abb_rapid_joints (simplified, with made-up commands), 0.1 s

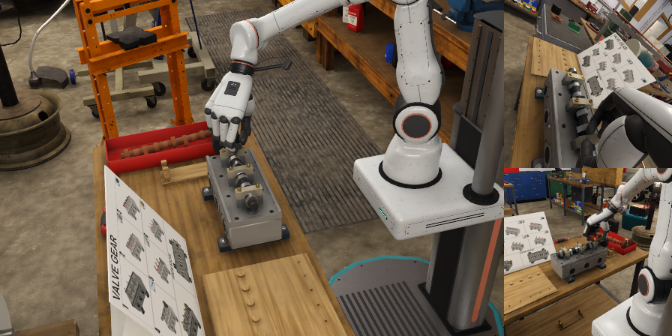R joints 29 4 114 22 72 -122, 518 -97 153, 2 -1 -100, 62 79 0, 2, tips 24 49 155, 25 84 157, 9 62 105, -14 57 93, -30 55 85. Torso joints 472. Base. Camera 758 1172 958, -17 -81 -56, -97 24 -5
MoveAbsJ [28.6,3.7,114.4,22.1,72.4,-121.8], v10, fine, tool0;
g_MoveTo 2.3;
Set_thumb [24.2,49.3,154.9];
Set_index [25.5,83.9,156.5];
Set_middle [9.1,61.7,105.1];
Set_ring [-13.8,56.9,93.4];
Set_little [-30.4,55.4,84.7];
Set_torso [472.2];
Set_base [0.0,0.0,0.0];

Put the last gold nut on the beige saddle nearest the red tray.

MoveAbsJ [27.2,13.1,103.0,9.6,92.2,-144.2], v500, fine, tool0;
g_MoveTo 2.2;
Set_thumb [24.3,49.2,154.8];
Set_index [25.4,83.8,156.7];
Set_middle [9.1,61.7,104.7];
Set_ring [-13.9,56.7,93.1];
Set_little [-29.9,55.3,84.3];
